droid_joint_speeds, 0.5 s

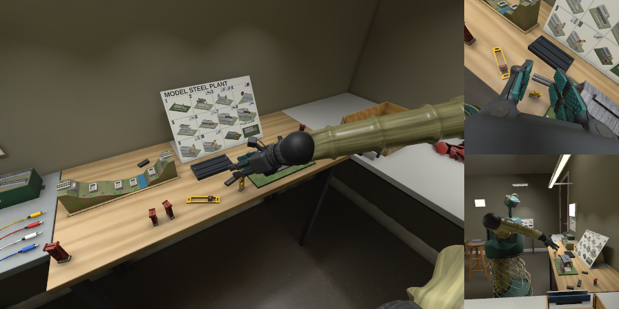R joints 157 67 14 139 55 27 55, 615 -258 110, 64 41 -65, 53 -85 0, 42. Torso joints 531. Base. Head -22 38. Camera 131 -33 573, 73 -30 -61, -38 -93 0

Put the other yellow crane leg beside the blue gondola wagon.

[-0.06, 0.03, 0.03, 0.00, -0.07, 0.03, 0.04, 0.63, 0.000, 0.000, 0.000, 0.000, 0.00, 0.00]
